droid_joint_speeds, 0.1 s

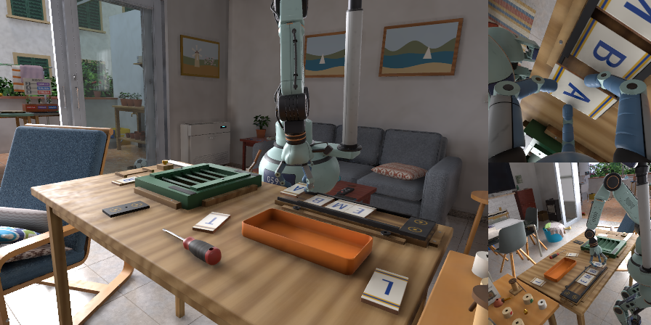R joints -31 21 132 7 32 26, 215 186 48, -27 1 -96, 96 -3 -27, 50, tips 0 -29 135, 32 14 138, -32 15 138. Torso joints 253. Base. Camera 1058 636 319, -76 -61 -21, -63 78 3

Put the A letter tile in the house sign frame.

[0.02, 0.07, -0.03, 0.01, -0.04, -0.02, 0.75, 0.000, 0.000, 0.000, 0.000, 0.000, 0.000, 0.000, 0.000, 0.000, 0.000, 0.000, 0.000, 0.00]
